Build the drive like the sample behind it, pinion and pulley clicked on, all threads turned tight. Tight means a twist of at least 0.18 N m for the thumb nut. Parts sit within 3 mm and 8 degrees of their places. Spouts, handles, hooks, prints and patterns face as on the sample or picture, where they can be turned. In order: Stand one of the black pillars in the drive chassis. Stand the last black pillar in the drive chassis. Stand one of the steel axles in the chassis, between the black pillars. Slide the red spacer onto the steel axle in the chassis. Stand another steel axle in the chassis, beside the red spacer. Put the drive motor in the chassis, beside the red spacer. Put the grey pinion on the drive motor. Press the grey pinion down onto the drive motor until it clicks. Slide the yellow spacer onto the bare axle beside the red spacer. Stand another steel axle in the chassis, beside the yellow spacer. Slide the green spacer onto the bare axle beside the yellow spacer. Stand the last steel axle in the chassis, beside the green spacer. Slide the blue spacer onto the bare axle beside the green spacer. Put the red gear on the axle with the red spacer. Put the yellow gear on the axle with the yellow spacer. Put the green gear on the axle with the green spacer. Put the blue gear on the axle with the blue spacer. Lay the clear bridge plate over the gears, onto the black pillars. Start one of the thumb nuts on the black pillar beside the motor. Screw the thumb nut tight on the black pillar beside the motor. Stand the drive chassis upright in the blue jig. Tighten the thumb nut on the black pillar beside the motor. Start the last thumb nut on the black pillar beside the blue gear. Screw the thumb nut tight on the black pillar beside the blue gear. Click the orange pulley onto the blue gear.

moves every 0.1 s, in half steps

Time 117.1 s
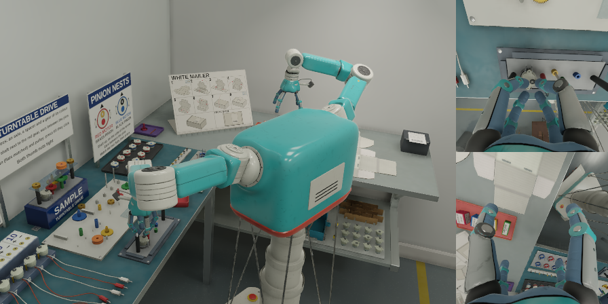C528 R571671689500600500429500430126t500427623i572500623m500572623r428500623e642634686 L440715524499600500451500587018t500516623i516500623m500485623r484500623e463635460

hold
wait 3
L500486500
L498470501e509510492
L491450508
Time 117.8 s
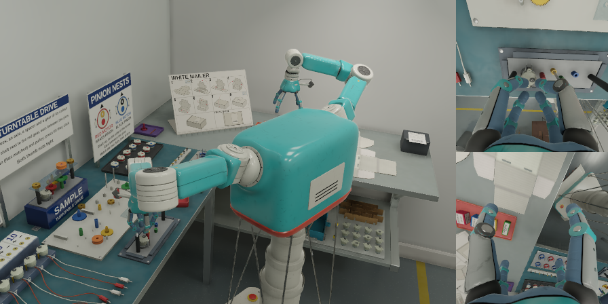C528 R571671689500600500429500430126t500427623i572500623m500572623r428500623e642634686 L440712524499600500451500587018t500516623i516500623m500484623r484500623e464636459

L481442518
L457462539
L434490560
L425512571
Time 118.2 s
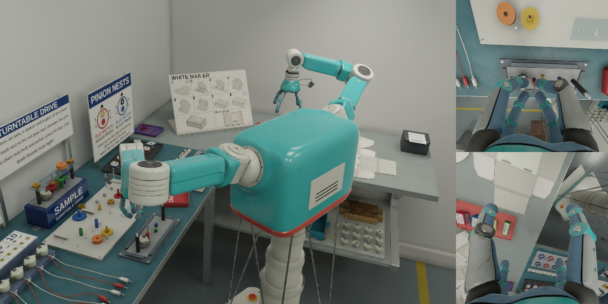C528 R571671689500600500429500430126t500427623i572500623m500572623r428500623e642634686 L431705532499600500451500587018t500516623i516500623m500484623r484500623e456633466

L425518571
L425520571
L424520569
L424520569e450492593
